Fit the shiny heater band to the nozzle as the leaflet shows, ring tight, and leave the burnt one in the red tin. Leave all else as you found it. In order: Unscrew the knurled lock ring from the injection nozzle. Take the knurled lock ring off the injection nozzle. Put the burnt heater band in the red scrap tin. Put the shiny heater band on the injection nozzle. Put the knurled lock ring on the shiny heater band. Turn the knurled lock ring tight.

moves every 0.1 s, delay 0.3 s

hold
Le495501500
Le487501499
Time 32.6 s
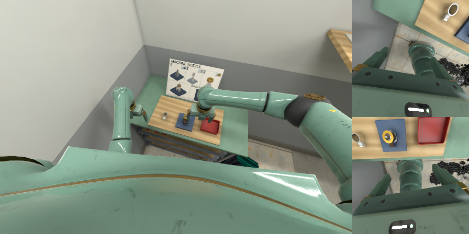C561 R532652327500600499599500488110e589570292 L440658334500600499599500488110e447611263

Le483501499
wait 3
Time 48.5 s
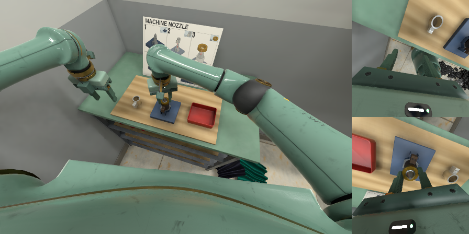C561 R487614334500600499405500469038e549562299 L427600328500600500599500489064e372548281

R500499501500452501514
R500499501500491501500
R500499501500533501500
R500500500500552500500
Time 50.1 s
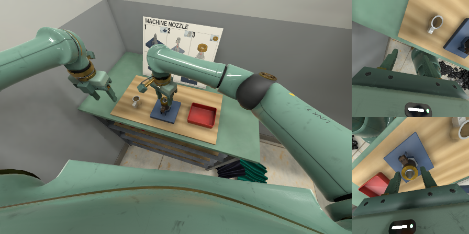C561 R487614335500600500430500571052e551558300 L427600328500600500599500489064e372548281

R500499499499555501500
R500499500500554500500
R500500499500554500500
R500500499500555501500
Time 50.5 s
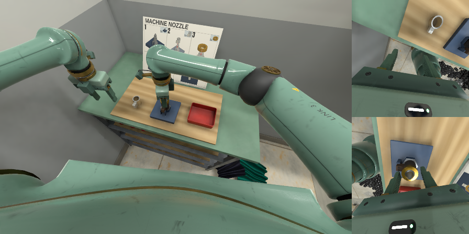C561 R487614335500600500506500600052e551554301 L427600328500600500599500489064e372548281

R501500499500555501500
R501499499499554500500
R500499499499555500500
R499499500500555500500
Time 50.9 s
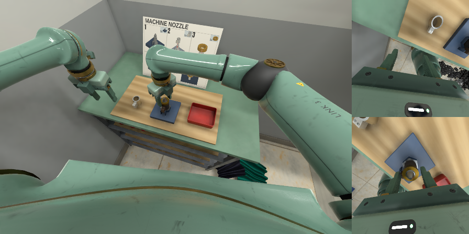C561 R487614335500600501578499562052e551550302 L427600328500600500599500489064e372548281

R500500499500554500500
R500499499500555500500
R500499499500555501500
R500499499500555501500
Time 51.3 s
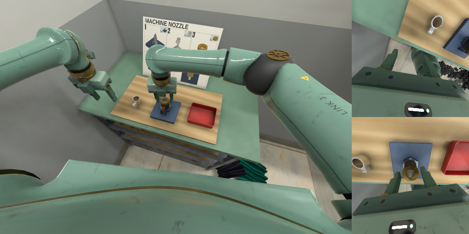C561 R487614335501600500599499484052e550546303 L427600328500600500599500489064e372548281

R501499500500551500500
R500500500499531500500
R500500500500510500500
hold
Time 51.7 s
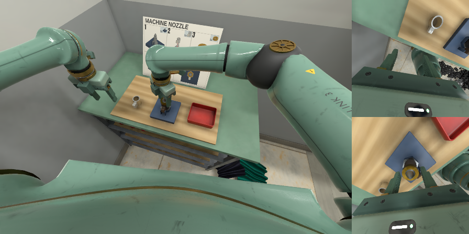C561 R487614335500600500545500411052e549540303 L427600328500600500599500489064e372548281

R500499499500500500500
hold
R500499500500496500477
R500499500500476500500
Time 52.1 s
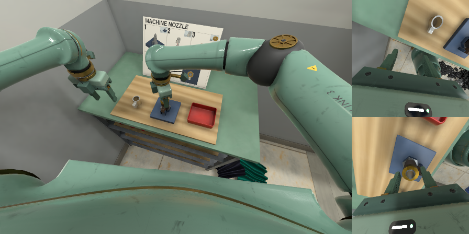C561 R487614335500600500528500404052e549540303 L427600328500600500599500489064e372548281

R501500499500456500500
R501500500500447500500
R500500500500445500500
R500500500500445500500
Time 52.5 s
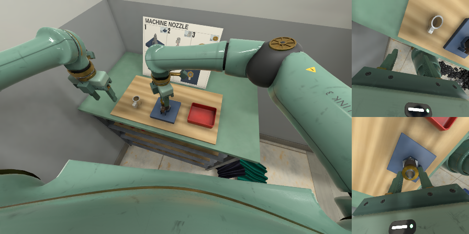C561 R487614335500600500551499414040e549541303 L427600328500600500599500489064e372548281

R500500500500446500500
R500499500500445501500
R500500500500445501500
R500500500501445500500
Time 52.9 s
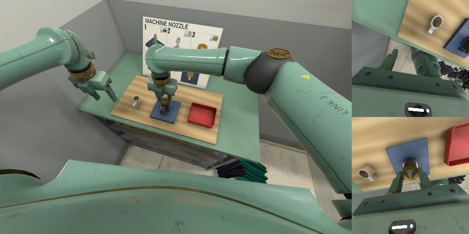C561 R487614335501600500598499480039e550546303 L427600328500600500599500489064e372548281

R500499500501446500500
R500499500500446500500
R500499500500445500500
R500499500500445500500
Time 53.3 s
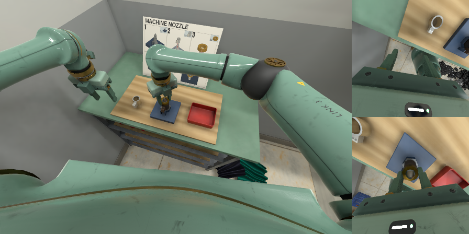C561 R487614334501600500574499567038e551551302 L427600328500600500599500489064e372548281

R500499501500445500500
R500499501500445500500
R500499501500446500500
R500499501500445500500
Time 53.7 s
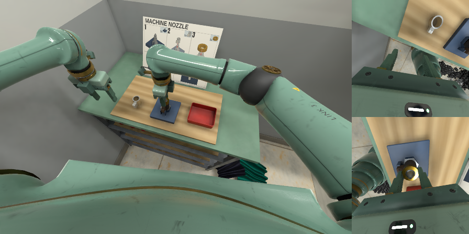C561 R487614334500600500500500600038e551556301 L427600328500600500599500489064e372548281

R500499501501445500500
R500499501501445500500
R500499501501445500500
R500499501501445500500
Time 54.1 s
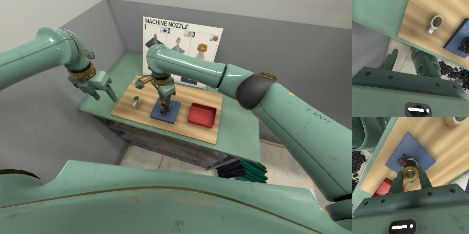C561 R487614334500600500426500567038e550559300 L427600328500600500599500489064e372548281

R501499501501445500500
R501499501501446500500
R501499501501445500500
R501499501501445500500
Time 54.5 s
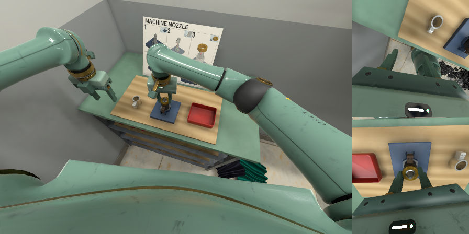C561 R487614334500600499400500500038e550561299 L427600328500600500599500489064e372548281

R501499501501445500500
R501499501501445500500
R501500501501453500514
R501500501501492501500
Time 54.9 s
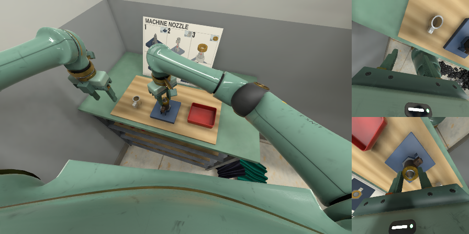C561 R487614334500600499441499419038e549565298 L427600328500600500599500489064e372548281

R500500499500533501500
R500499499500551500500
R500499500500555500500
R499499500500555500500
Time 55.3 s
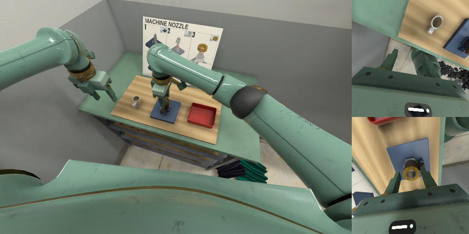C561 R487614335500600500463500407052e548566297 L427600328500600500599500489064e372548281

R500500499499555500500
R500500499500555501500
R500499500500555500500
R500499499499555500500
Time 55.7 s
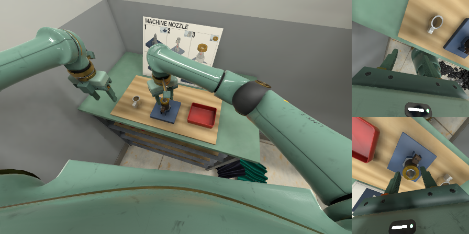C561 R487614335500600500406500465052e549563298 L427600328500600500599500489064e372548281

R500499499500555500500
R500500499500554500500
R500499499500554501500
R500499500500555500500
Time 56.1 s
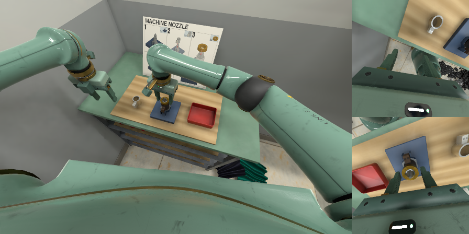C561 R487614335500600500417500556052e550559300 L427600328500600500599500489064e372548281

R500500500499555500500
R500499500499555501500
R501499499500555500500
R501499499500554500500
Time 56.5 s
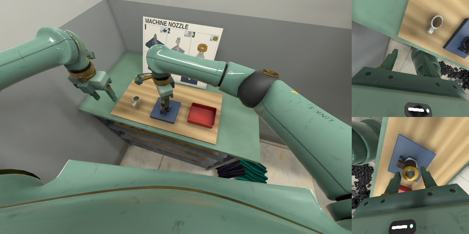C561 R487614335500600501485500599052e551556301 L427600328500600500599500489064e372548281

R500500499499554500500
R500500499499555500500
R500499499500555500500
R500499499500555501500
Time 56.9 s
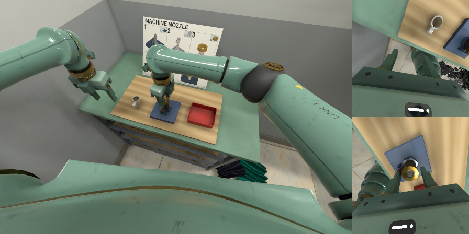C561 R487614335500600500563500577052e551552302 L427600328500600500599500489064e372548281

R500499499500554501500
R500499500500554500500
R500500499499555500500
R500499499500555500500
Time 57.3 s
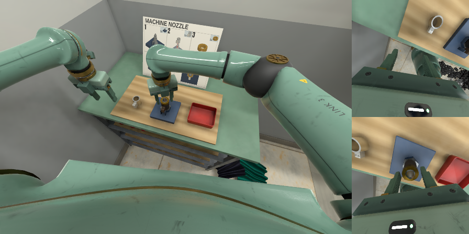C561 R487614335500600500600500505052e551547303 L427600328500600500599500489064e372548281

R500499499500547500477
R500499500500508500500
R500500500500467500500
R500499500500448500500
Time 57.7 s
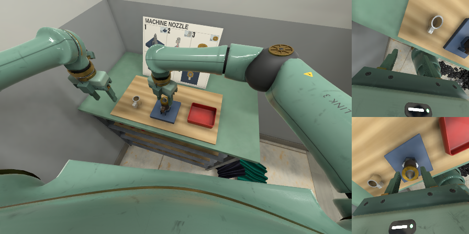C561 R487614334501600500573499432052e550543303 L427600328500600500599500489064e372548281

R500499500500444500500
R500499500500444500500
R500499500500445500500
R500499500500446500500
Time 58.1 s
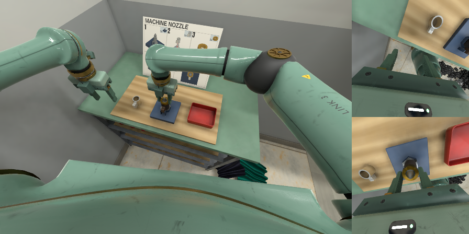C561 R487614334501600500599499489041e550547303 L427600328500600500599500489064e372548281

R500499500500445500500
R500499500500445500500
R500499500501445500500
R500499500501445500500
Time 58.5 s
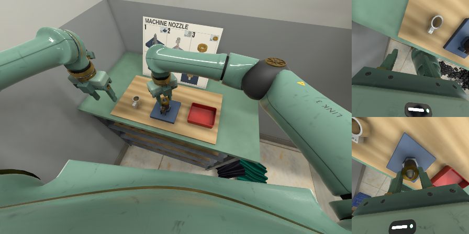C561 R487614334500600500581500559041e551550302 L427600328500600500599500489064e372548281

R500499501500445500500
R500499501501445500500
R500499501501445500500
R500499500501446500500
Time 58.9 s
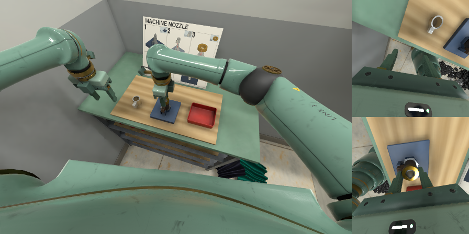C561 R487614334500600500500500600041e551556301 L427600328500600500599500489064e372548281

R500499500501445500500
R500499500501445500500
R500499501501445500500
R500499501501445500500
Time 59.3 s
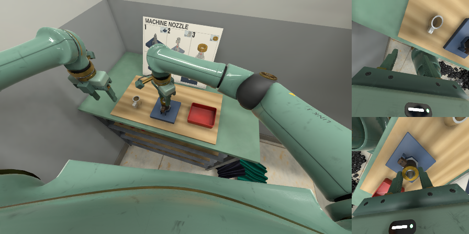C561 R487614334500600500426500567041e550559300 L427600328500600500599500489064e372548281

R500499501501445501500
R501499501501445501500
R501499501501445500500
R501499501501445500500
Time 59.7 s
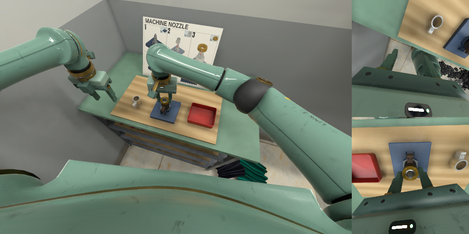C561 R487614334500600499401500490041e549562299 L427600328500600500599500489064e372548281

R501499501501446500500
R501499501501446500500
R501499501500449500500
R501499501500468500500
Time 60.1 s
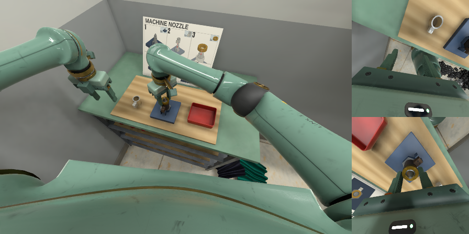C561 R487614334500600499441500419041e549565298 L427600328500600500599500489064e372548281

hold
hold
R501499501501500500500
hold
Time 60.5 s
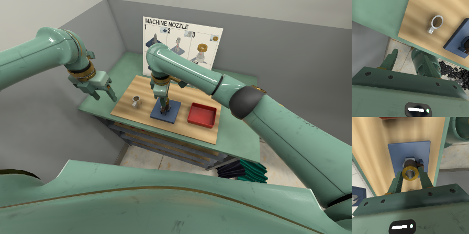C561 R487614334500600499486499401041e548566297 L427600328500600500599500489064e372548281

hold
R501499501500524500511
R501499501500547500500
R501500500500555500500
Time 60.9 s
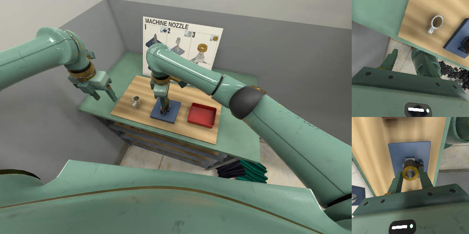C561 R487614334500600499487499401041e548566297 L427600328500600500599500489064e372548281

R500500499500555501500
R500499499500555501500
R500499499500555500500
R500499500500555500500
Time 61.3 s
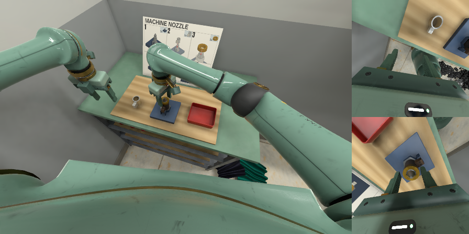C561 R487614335500600499429500430052e549564298 L427600328500600500599500489064e372548281

R500499500500555500500
R500500499499554500500
R500500499499555500500
R500500499500555500500
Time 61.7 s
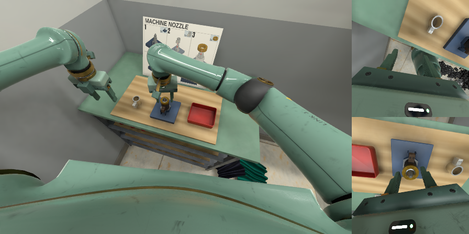C561 R487614335499600500400499506052e550561299 L427600328500600500599500489064e372548281

R500499499500555500500
R500499499500555500500
R500499500500555500500
R500499500499555501500
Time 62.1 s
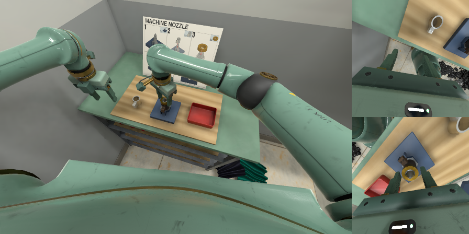C561 R487614334500600500446500584052e551557300 L427600328500600500599500489064e372548281

R500500499499554501500
R501500499500554500500
R500499499500555500500
R500499500499555500500
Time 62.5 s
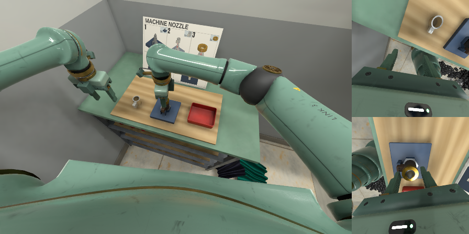C561 R487614335500600500527500596052e551554301 L427600328500600500599500489064e372548281

R500499500499555500500
R500499499500555500500
R500499499500554500500
R500499499500554501500
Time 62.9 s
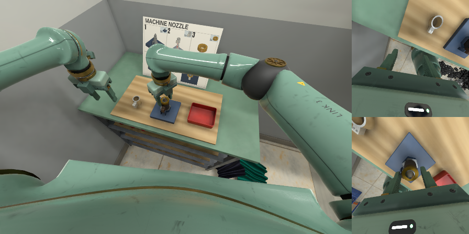C561 R487614335501600500590500545052e551549302 L427600328500600500599500489064e372548281

R500500499500547501477
R500500499500509500500
R500499500500467500500
R500499500500448500500
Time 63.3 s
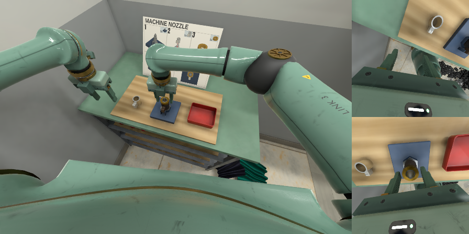C561 R487614335500600500595500468041e551545303 L427600328500600500599500489064e372548281

R500499500500445500500
R500499500500445500500
R500499500501445500500
R500499500501445500500
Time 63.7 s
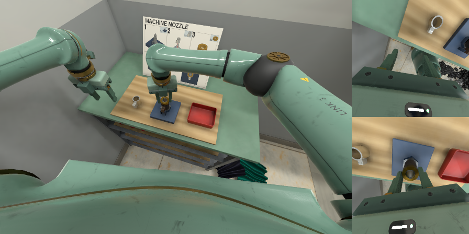C561 R487614334500600500598500521041e551548303 L427600328500600500599500489064e372548281

R500499500501445500500
R500499500501446500500
R500499500501445500500
R500499500501445500500
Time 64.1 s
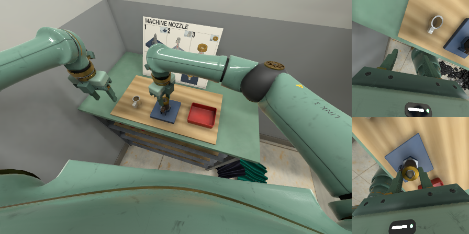C561 R487614334500600500540500591041e551553302 L427600328500600500599500489064e372548281

R500499500501445500500
R500499501501445500500
R500499501501445500500
R500499501501445500500
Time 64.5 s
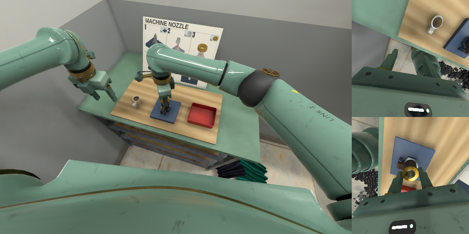C561 R487614334500600499469501595041e551556301 L427600328500600500599500489064e372548281

R500499501501445501500
R500499501501446501500
R501499501501446501500
R501499501501445501500
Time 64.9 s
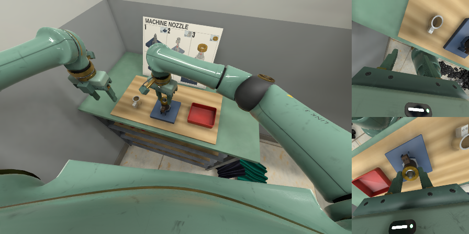C561 R487614334500600499408501540041e550559300 L427600328500600500599500489064e372548281

R501499501501445501500
R501499501501445501500
R501499501501445501500
R501499501500446500500
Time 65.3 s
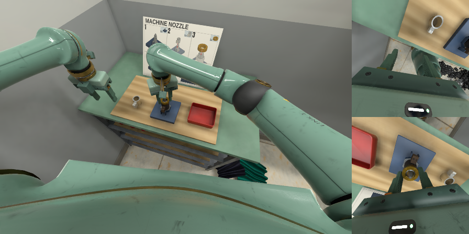C561 R487614334500600499413500450041e549563298 L427600328500600500599500489064e372548281

R501499501500453500511
R501499501500491500500
R500499500500533500500
R500500499500552500500
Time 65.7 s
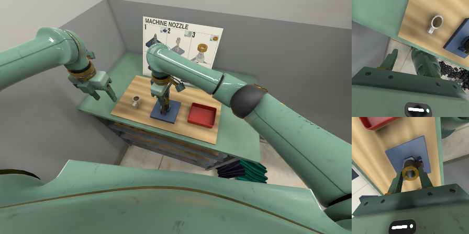C561 R487613334500600499467499406041e548565298 L427600328500600500599500489064e372548281

R500500499500555500500
R500499499500555500500
R500499499500555501500
R500499500500555501500
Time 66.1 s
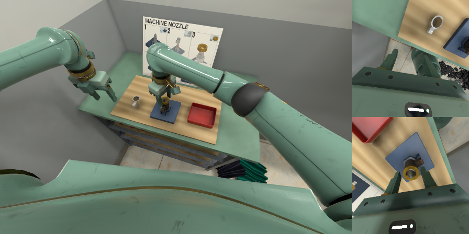C561 R487613335500600500422500438052e549563298 L427600328500600500599500489064e372548281

R500500500499554500500
R500500499499554500500
R500499499500555500500
R500499499500555500500
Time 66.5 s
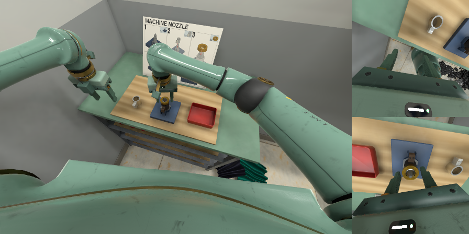C561 R487613335499600500400499506052e550561299 L427600328500600500599500489064e372548281

R500499499500555500500
R500500499499555500500
R500500500500554500500
R500499500500555501500
